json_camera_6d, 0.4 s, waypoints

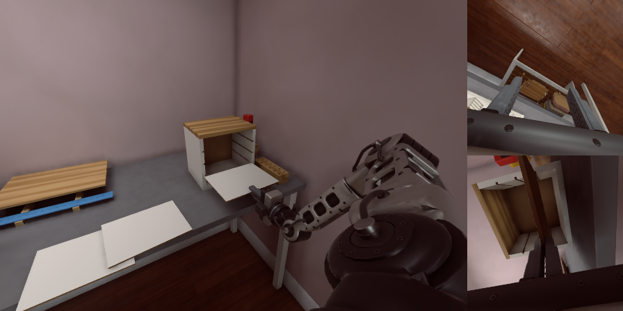R 68 123 705, -49 -38 78, 0 90 43, 4. L -735 340 -53, -13 85 52, -61 35 -71, 70. Base. Head -52 25. Camera 1241, 0 -90 -43
{"right": {"position": [0.068, 0.123, 0.705], "rotation": [0.870, -0.212, 0.446, -0.001, 0.902, 0.431], "gripper": 0.004}, "left": {"position": [-0.735, 0.340, -0.053], "rotation": [0.782, 0.406, -0.473, -0.611, 0.347, -0.712], "gripper": 0.070}, "base": [0.000, 0.000, 0.000], "head": [-0.905, 0.443]}

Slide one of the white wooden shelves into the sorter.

{"right": {"position": [0.067, 0.120, 0.713], "rotation": [0.858, -0.221, 0.464, -0.008, 0.898, 0.441], "gripper": 0.000}, "left": {"position": [-0.735, 0.340, -0.054], "rotation": [0.782, 0.405, -0.474, -0.611, 0.344, -0.713], "gripper": 0.070}, "base": [0.000, 0.000, 0.000], "head": [-0.905, 0.442]}
